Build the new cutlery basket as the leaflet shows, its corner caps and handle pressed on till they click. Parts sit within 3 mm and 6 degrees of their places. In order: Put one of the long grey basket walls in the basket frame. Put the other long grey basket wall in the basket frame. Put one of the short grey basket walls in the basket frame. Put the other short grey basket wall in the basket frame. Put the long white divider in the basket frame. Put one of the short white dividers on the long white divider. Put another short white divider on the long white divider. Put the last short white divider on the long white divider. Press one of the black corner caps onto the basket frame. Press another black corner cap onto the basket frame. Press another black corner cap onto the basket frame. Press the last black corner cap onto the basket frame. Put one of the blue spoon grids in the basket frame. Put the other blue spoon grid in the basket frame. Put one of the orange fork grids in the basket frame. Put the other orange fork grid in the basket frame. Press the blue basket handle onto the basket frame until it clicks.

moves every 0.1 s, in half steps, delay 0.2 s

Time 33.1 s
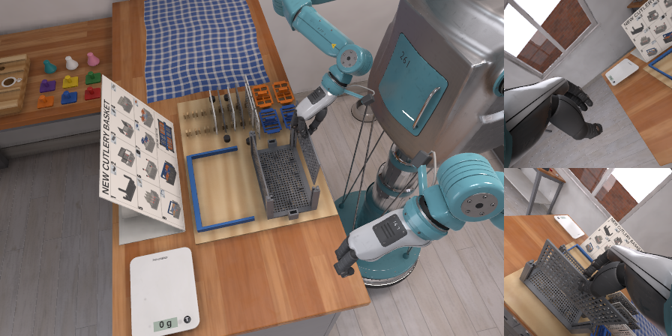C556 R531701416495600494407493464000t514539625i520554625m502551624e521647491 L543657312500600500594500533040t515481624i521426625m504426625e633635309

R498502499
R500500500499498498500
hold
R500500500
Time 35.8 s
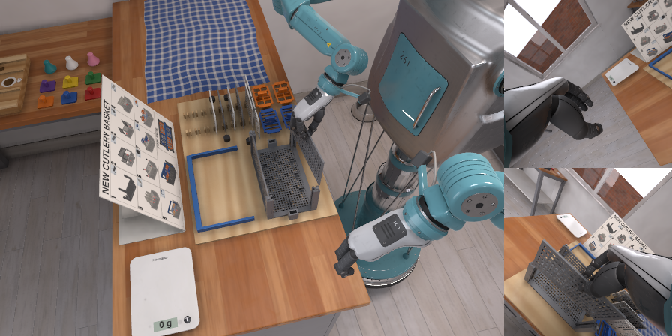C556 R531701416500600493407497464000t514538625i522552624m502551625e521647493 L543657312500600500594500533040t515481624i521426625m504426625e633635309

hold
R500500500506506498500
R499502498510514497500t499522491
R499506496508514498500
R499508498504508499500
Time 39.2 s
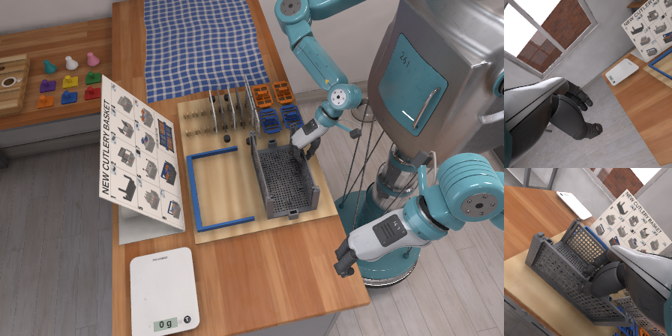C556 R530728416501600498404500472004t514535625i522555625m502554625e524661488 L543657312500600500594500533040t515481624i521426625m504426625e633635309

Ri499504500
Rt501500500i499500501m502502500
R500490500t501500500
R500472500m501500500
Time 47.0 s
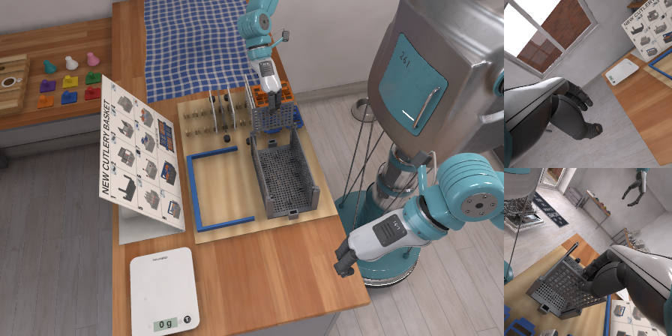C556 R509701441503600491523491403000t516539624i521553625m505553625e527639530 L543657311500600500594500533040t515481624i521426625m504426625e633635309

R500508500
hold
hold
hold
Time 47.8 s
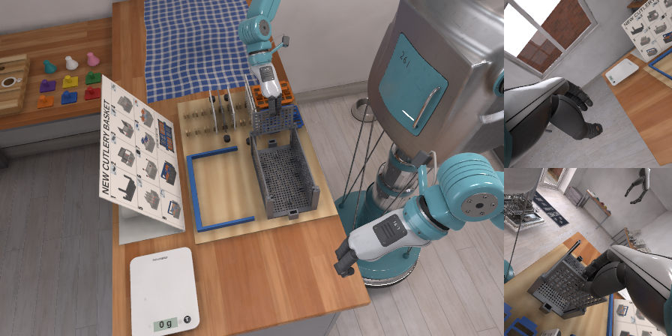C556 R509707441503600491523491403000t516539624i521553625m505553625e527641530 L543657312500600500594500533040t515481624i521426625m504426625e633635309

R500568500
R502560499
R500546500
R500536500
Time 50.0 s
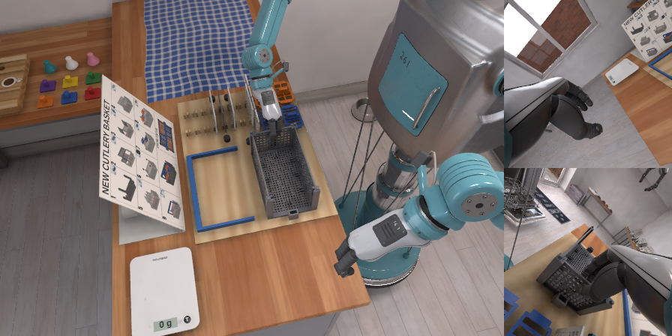C556 R509727440502600491523491403013t515533624i521561625m505561625e527651526 L543657312500600500594500533040t515481624i521426625m504426625e633635309

R497464503500502500500
R480452516500516500500
R461450532500532500500e511458537
R449464546500548500500e517458543
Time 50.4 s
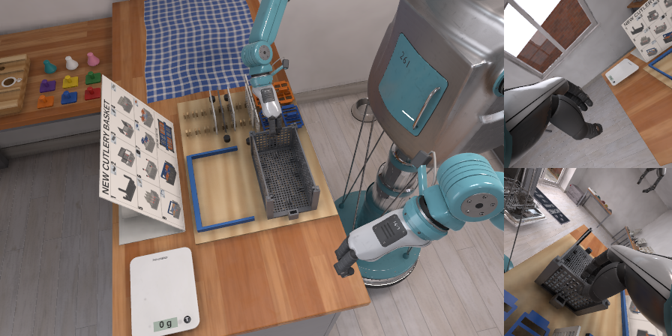C556 R508722441502600491521491403014t516532624i521561625m504561625e527648529 L543657311500600500594500533040t515481624i521426625m504426625e633635309

R444480550500558500500e517462539
R445490547500560500500e512462526
R448494544500560500500e509462518
R451496541500560500500e512480519
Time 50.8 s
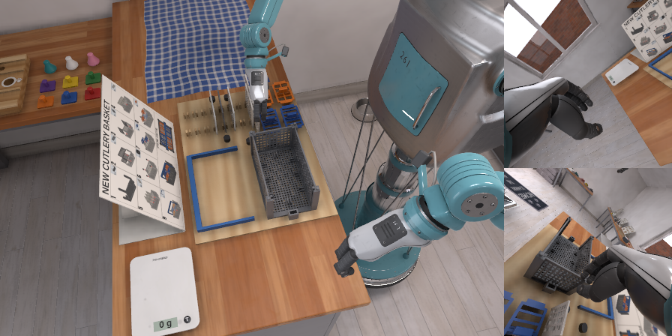C556 R497715450498600491485491402014t516532624i521561625m504561625e530639537 L543657312500600500594500533040t515481624i521426625m504426625e633635309

R456496536499558498500e511498518
R457500537501558498500e511516518
R451498539500560500500
R448498542501564502500
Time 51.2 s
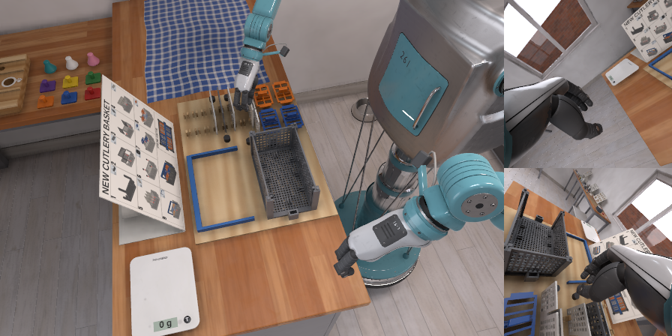C556 R487714459496600492446491416014t516532624i521561625m504561625e533638540 L543657312500600500594500533040t515481624i521426625m504426625e633635309

R446498545501564502500
R445504547500560500500
R445512547500556500500
R454520536500546500500
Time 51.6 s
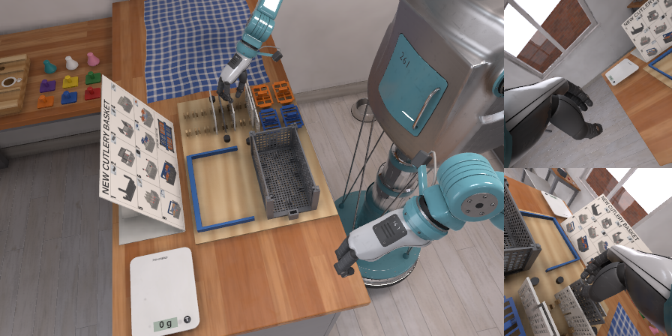C556 R476714468493600495415491448014t516532624i521561625m504561625e534642542 L543657312500600500594500533040t515481624i521426625m504426625e633636309

R468526526501532502500
R481528514501518502500
R491522507500510500500
R498516501e495502491
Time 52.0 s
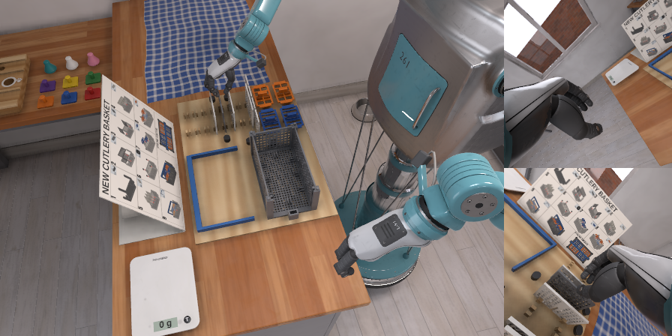C556 R467719475492600498403491476014t516532624i521561625m504561625e532646539 L543657311500600500594500533040t515481624i521426625m504426625e633636309

R498510501
hold
hold
hold
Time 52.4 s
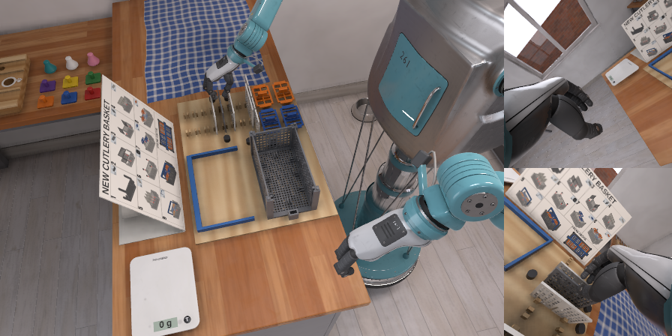C556 R467722476492600498403492478014t516532624i521561625m504561625e532647538 L543657312500600500594500533040t515481624i521426625m504426625e633635309

R500516500501502502500
R498530501
R498532501
R498524499
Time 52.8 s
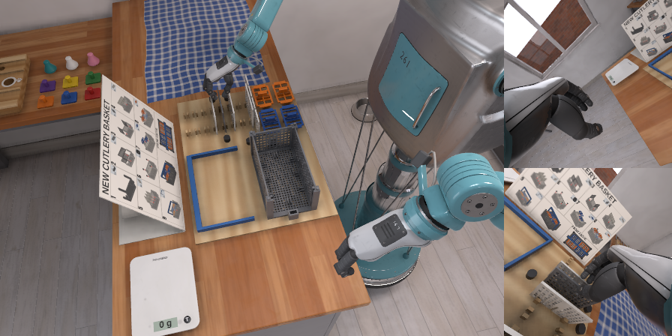C556 R467724476491600498403491479014t516532624i521561625m504561625e532648537 L543657312500600500594500533040t515481624i521426625m504426625e633635309

R498518499
R498510501t500502500i500498500m500497500
R500504500t500504500i500495500m500495500
Rm500495500
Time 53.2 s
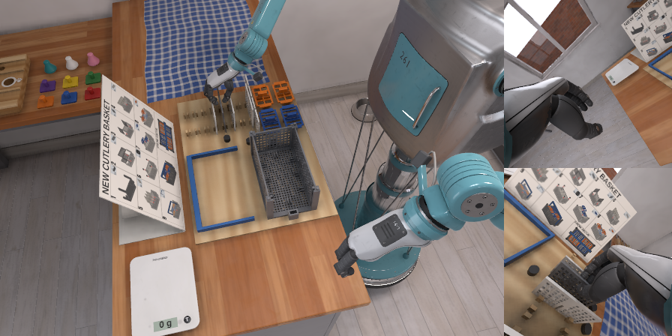C556 R466729476491600498403491479014t516532624i521561625m504561625e531650536 L543657312500600500594500533040t515481624i521426625m504426625e633635309

Rt499504500i500495500m500495500
Rt499503500i500495500m500495500
Rt500503500i500495500m500495500
Rt501500500i500499500m500499500
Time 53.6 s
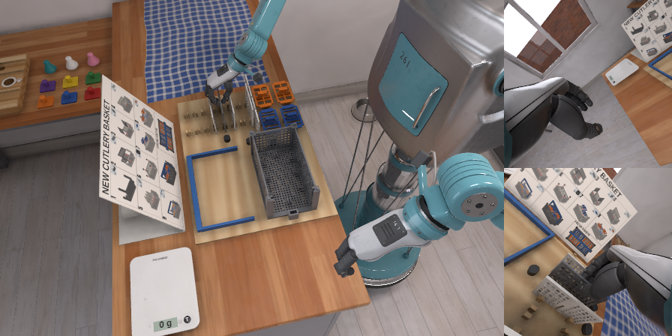C556 R466729476491600498403491479003t515537624i521555626m504555625e531650536 L543657312500600500594500533040t515481624i521426625m504426625e633635309

Rt501508497i499496497m501498498
Rt502516494i499491496m501496497
Rt502520492i499488495m501494497
Ri499488495m500494497
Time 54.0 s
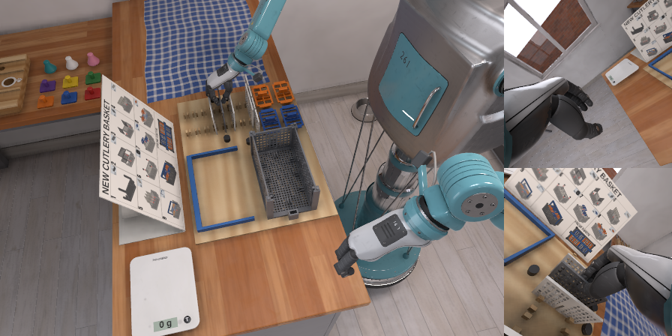C556 R466729476491600498403491479000t515538624i521553625m504553625e531650536 L543657312500600500594500533040t515481624i521426625m504426625e633635309

Rm500493497
R500498500
R500482500
R499458498
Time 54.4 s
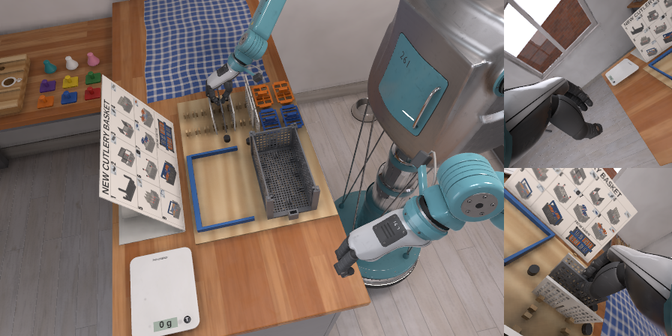C556 R466729476491600498403491479000t515539624i521552625m504553625e531650536 L543657312500600500594500533040t515481624i521426625m504426625e633635309

R504430493
R508410485e502456514
R520406467500494500500e497452505
R531412449500486500500
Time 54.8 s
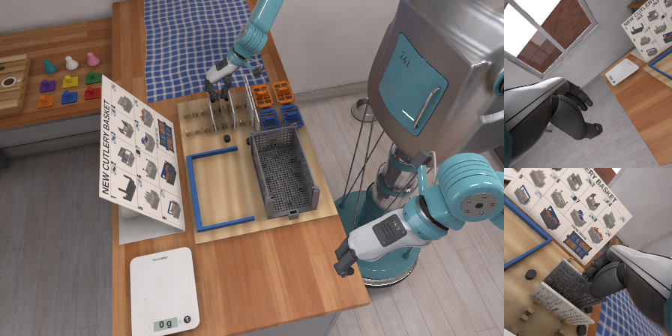C556 R467718475491600498403491479000t515539624i521552625m504553625e532644538 L543657312500600500594500533040t515481624i521426625m504426625e633635309

R541426432502476499500
R548442420502468499500
R552456412500458500500
R553466410499452498500
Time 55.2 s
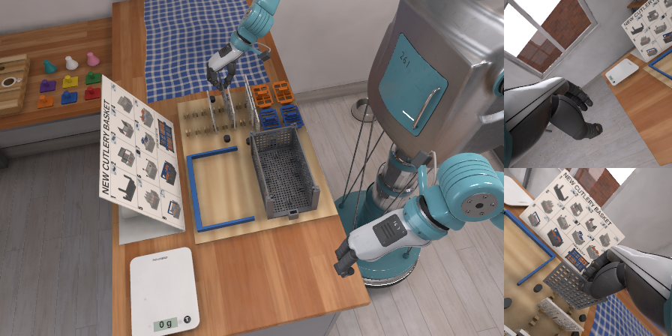C556 R474701463491600497406490467000t515539624i521552625m504553625e530638537 L543657312500600500594500533040t515481624i521426625m504426625e633635309

R554474407499448498500e482482466
R556480407499446498500e480482460
R556486407498442501500e480484454
R556490405498440501500
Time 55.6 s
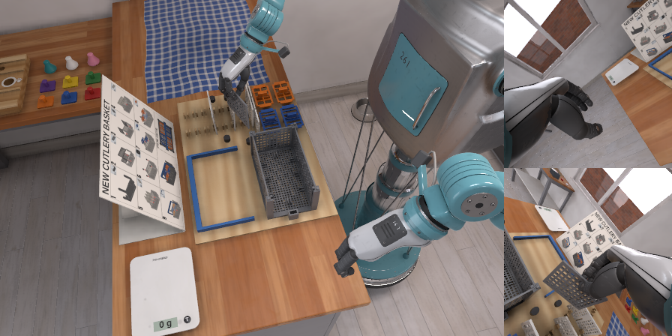C556 R485694444493600495423491436000t515539624i521552625m504553625e527634530 L543657312500600500594500533040t515481624i521426625m504426625e633635309

R556494405500440500500
R556500405499442498500
R555498403499442498500
R556500405500444500500
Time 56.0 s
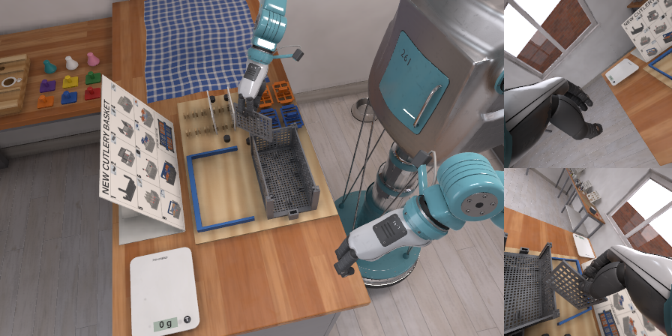C556 R497692424496600492457491410000t515539624i521552625m504553625e522633517 L543657312500600500594500533040t515481624i521426625m504426625e634634309

R556500405498448501500
R556502407498452501500
R552504412498458501500e498520415
R548506422500466500500
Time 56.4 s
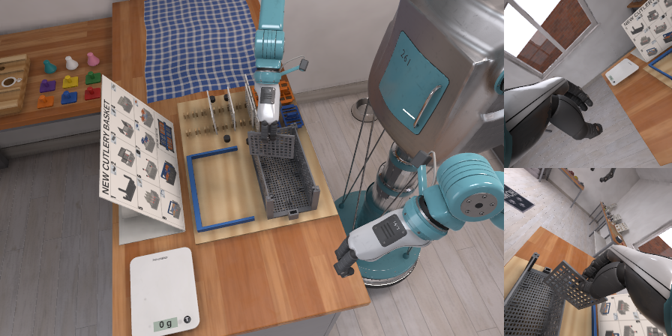C556 R509692403500600491495491401000t515539624i521552625m504553625e520636499 L543657312500600500594500533040t515481624i521426625m504426625e634634309

R538506437500478500500
R528506452498486501500
R517512472498492501500
R510514485500494500500
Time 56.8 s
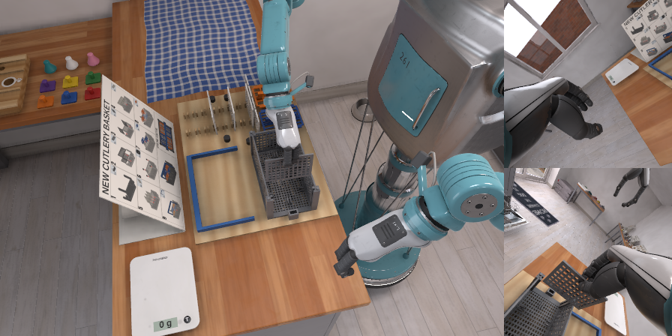C556 R519694387502600491517491402000t515539624i521552625m504553625e521640484 L543657311500600500594500533040t515481624i521426625m504426625e633635309

R504512493
R501508496
R500504500
hold
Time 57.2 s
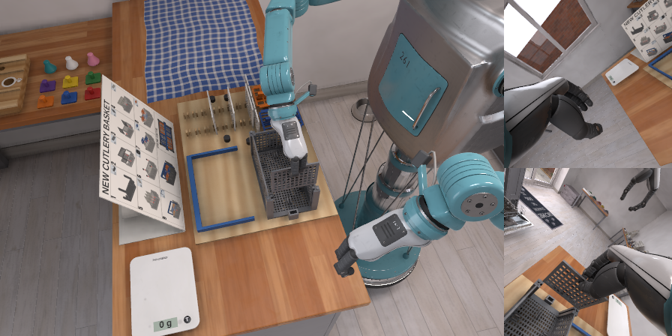C556 R521696384502600491521491403000t515539624i521552625m504553625e522642482 L543657311500600500594500533040t515481624i521426625m504426625e633635309

hold
hold
R499512498
R499524498498498501500
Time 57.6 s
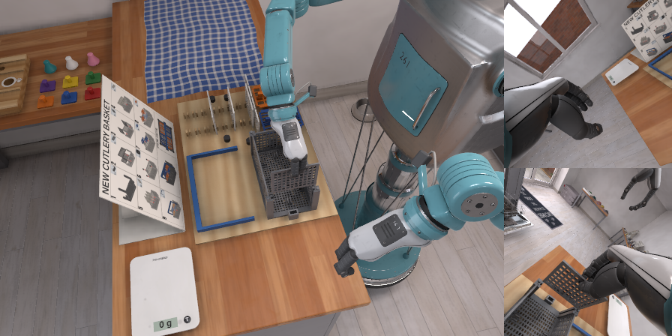C556 R521696384502600491521490403000t515539624i521552625m504553625e522642482 L543657312500600500594500533040t515481624i521426625m504426625e633635309

R500526500
R500522500499500502500
R500518500
R499514498
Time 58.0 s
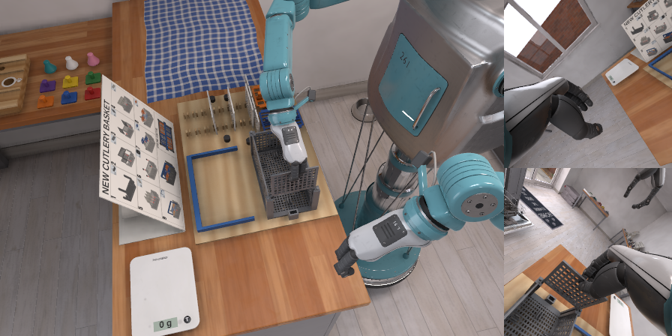C556 R521701384502599490522490403000t515539624i521552625m504553625e522645482 L543657312500600500594500533040t515481624i521426625m504426625e633635309

R499510498
R500508500
hold
hold
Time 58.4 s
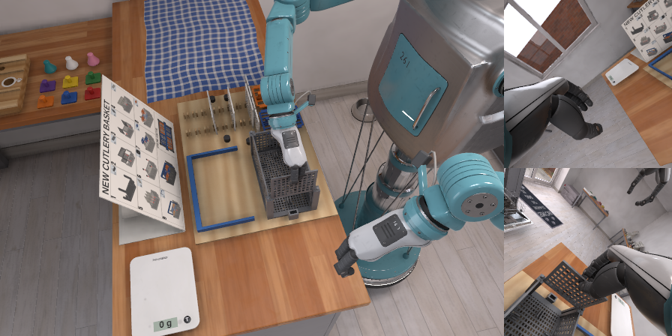C556 R520704384501599490521490403000t515539624i521552625m504553625e522647481 L543657311500600500594500533040t515481624i521426625m504426625e633635309

R500500500
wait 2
R500514500e501504498
R500532500e503514497
R500554500e507530494
